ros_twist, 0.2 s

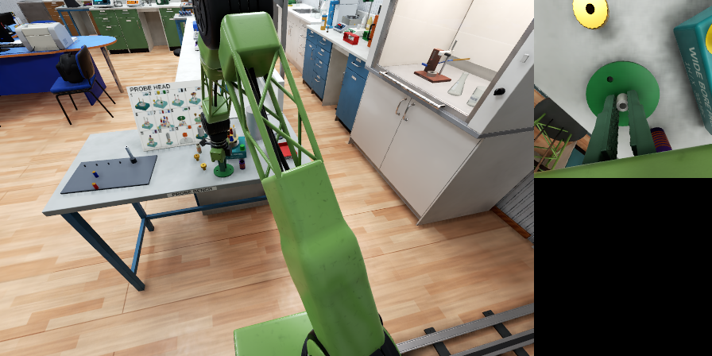R 804 195 7, 0 0 -100, 94 -35 0, 13. Base. Camera 21 176 679, 71 -16 -69, -22 -97 0

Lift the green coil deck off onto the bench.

twist: {linear: {x: -0.001, y: 0.000, z: -0.015}, angular: {x: 0.00, y: 0.00, z: 0.00}}
gripper: {position: 0.009}
cmd_vel: {linear: {x: 0.000, y: 0.000}, angular: {z: 0.00}}
